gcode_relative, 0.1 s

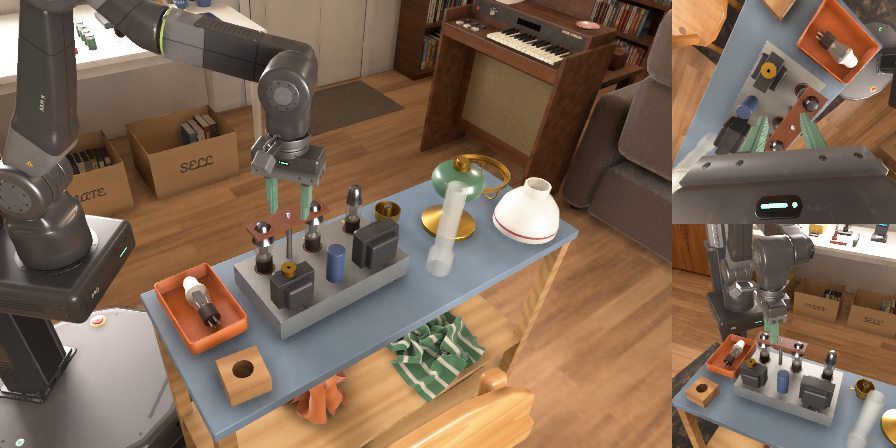R 589 -60 206, 0 0 -100, -99 12 0, 46. Camera 738 -740 747, -8 77 -64, 99 14 5

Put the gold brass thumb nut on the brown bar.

G91 G1 X1.2 Y-7.8 Z0.1 A0.2 B-0.2 C7.9 S45.6
